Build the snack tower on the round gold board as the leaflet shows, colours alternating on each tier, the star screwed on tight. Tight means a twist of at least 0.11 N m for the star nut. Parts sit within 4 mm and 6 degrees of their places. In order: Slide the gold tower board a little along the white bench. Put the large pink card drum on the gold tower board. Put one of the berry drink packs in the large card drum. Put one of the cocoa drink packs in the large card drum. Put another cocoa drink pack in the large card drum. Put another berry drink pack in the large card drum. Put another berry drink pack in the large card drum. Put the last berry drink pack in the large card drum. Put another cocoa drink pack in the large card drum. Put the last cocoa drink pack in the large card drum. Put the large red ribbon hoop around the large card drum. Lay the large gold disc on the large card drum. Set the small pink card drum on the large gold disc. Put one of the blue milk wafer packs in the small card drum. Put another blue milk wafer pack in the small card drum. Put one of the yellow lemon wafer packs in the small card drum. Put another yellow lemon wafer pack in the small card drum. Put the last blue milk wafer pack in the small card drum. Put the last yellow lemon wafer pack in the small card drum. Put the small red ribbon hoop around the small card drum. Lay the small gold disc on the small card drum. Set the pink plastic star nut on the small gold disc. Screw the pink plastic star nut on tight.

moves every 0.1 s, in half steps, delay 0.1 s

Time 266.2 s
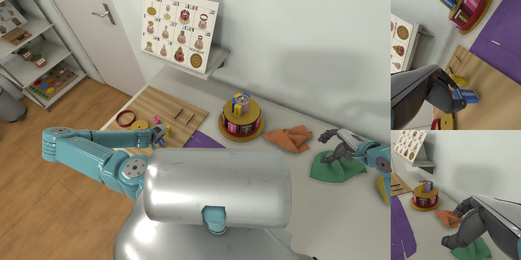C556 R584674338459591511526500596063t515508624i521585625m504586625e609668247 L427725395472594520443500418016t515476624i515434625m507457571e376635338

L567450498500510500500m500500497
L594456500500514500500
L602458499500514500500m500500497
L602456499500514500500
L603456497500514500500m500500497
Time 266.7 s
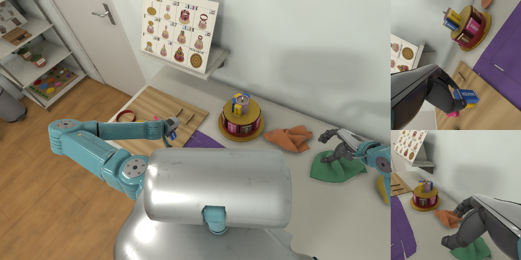C556 R584674338459591511526500596063t515508624i521585625m504586625e609668247 L448712395475594522435501424016t515476624i515434625m507456566e379635344

L605458499500514500500
L605458499500514500500e565496572
L602458499500514500500m500499498
L602456499500514500500
L602458499500516500500
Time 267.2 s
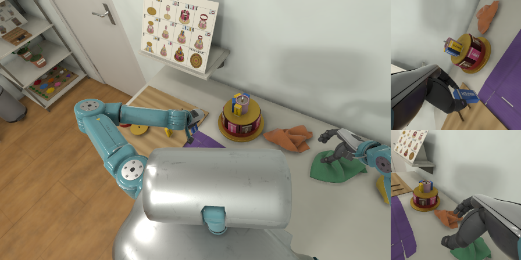C556 R584673338459591511526500596063t515508624i521585625m504586625e609668247 L475701395477594525426500433016t515476624i515434625m507456563e395635363

L602456502500518500500
L603456505500518500500
L603456510501516498500e586474537
L601458519501514498500
L599456528500512500500
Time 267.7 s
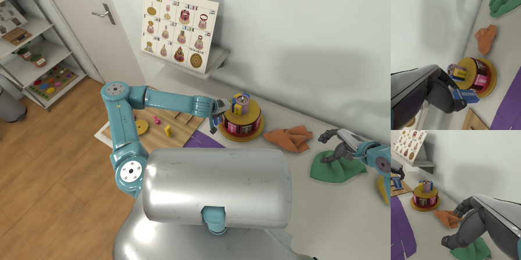C556 R584673338459591511526500596063t515508624i521585625m504586625e609668247 L503689397481594529417500445017t515476624i515434625m507455562e417631376

L597456534498512499500
L595458539500512497500
L591460544501512498500
L586464543501512498500e578480503
L566484534501510498500
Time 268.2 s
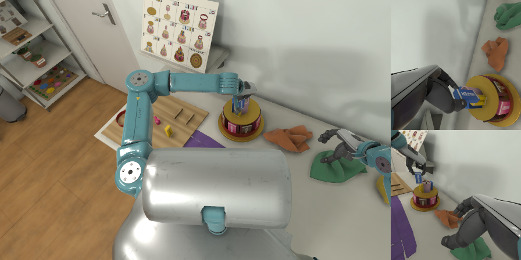C556 R584674338459591511526500596063t515508624i521585625m504586625e609668247 L528678407484594530411500454017t515476624i515434625m507455562e439626380

L534512518
L512522507
L500514503
hold
hold
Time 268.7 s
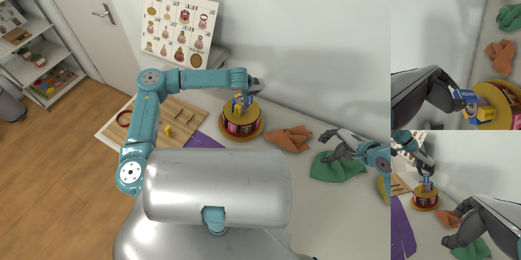C556 R584674338459591511526500596063t515508624i521585625m504586625e609668247 L535680410486594531410500457017t515476624i515434625m507455562e448626380

L500500500
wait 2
L503522500502502507500
L504546501504502511500
L503564503
L500570500
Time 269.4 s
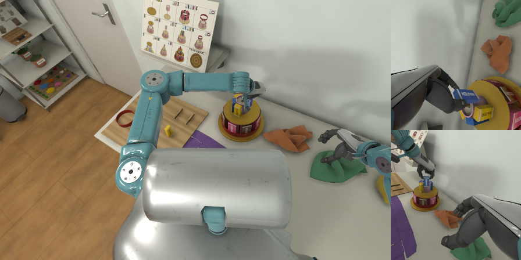C556 R584674338459591511526500596063t515508624i521585625m504586625e609668247 L536686410482593532409497458017t515476624i515434625m507455562e450627380

L499568502
L499560502e504524498
L498540506
L495520509
L496508507498502499500
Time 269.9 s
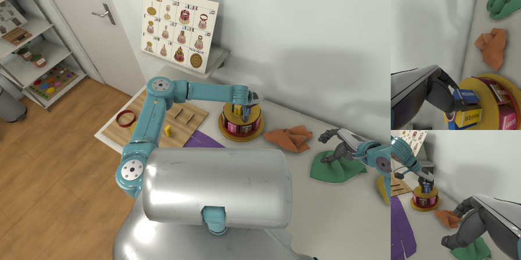C556 R584674338459591511526500596063t515508624i521585625m504586625e609668247 L535700412482593533409497458017t515476624i515434625m507455562e452635380

L499504504
L499502502497500500500
hold
hold
Lt500491498i501508498
